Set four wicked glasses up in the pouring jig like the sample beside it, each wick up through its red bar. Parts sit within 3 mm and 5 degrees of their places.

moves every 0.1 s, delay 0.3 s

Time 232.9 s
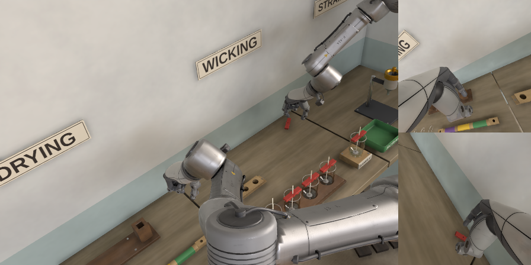C540 R565737543504599512410498544027t514521634i516581635m507547580r489543571e640621533 L463698419500600500580500440014t515471634i516429636m507453580r489456571e500617320

R498517527502497501500e483516497
R499510516502498501500
R499503507
hold
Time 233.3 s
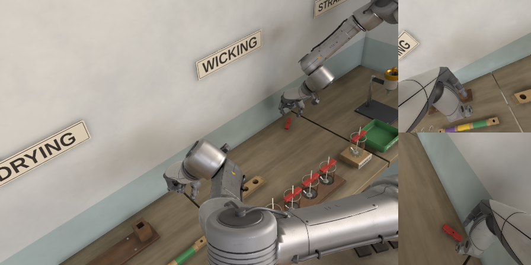C540 R564748560504599516407497537027t514521634i516581635m507547580r489543571e636629533 L463698419500600500580500440014t515471634i516429636m507453580r489456571e500617320

R501499499500500500500
hold
hold
hold
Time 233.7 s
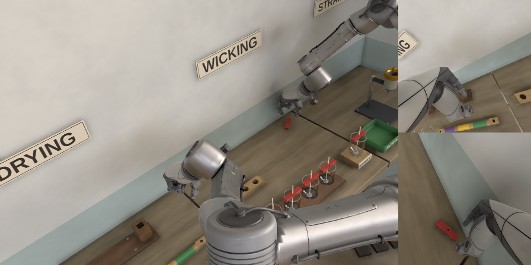C540 R563750563503598518407496536027t514521634i516581635m507547580r489543571e635631533 L463698419500600500580500440014t515471634i516429636m507453580r489456571e500617320

R501499499
R501503499t501503500i500497500
R501510500t501507500i500493500
R501515500t502509500i500490500
